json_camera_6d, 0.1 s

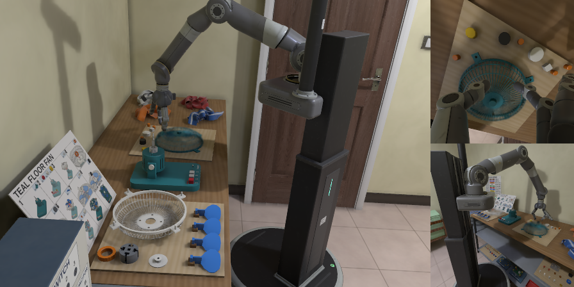R -262 -101 1833, -7 89 45, -35 -45 83, 48, tips 0 -37 176, 30 121 160, 0 34 178, -30 123 159. Base. Camera 805, 6 -91 -42
{"arm": {"position": [-0.262, -0.101, 1.833], "rotation": [-0.936, 0.101, -0.339, -0.347, -0.446, 0.825], "gripper": 0.048, "thumb": [0.000, -0.037, 0.176], "index": [0.030, 0.121, 0.160], "middle": [0.000, 0.034, 0.178], "ring": [-0.030, 0.123, 0.159]}, "base": [0.000, 0.000, 0.000]}

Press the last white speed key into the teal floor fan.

{"arm": {"position": [-0.291, -0.112, 1.884], "rotation": [-0.803, 0.201, -0.562, -0.590, -0.409, 0.696], "gripper": 0.048, "thumb": [0.000, -0.037, 0.176], "index": [0.030, 0.125, 0.156], "middle": [0.000, 0.034, 0.178], "ring": [-0.030, 0.125, 0.157]}, "base": [0.000, 0.000, 0.000]}
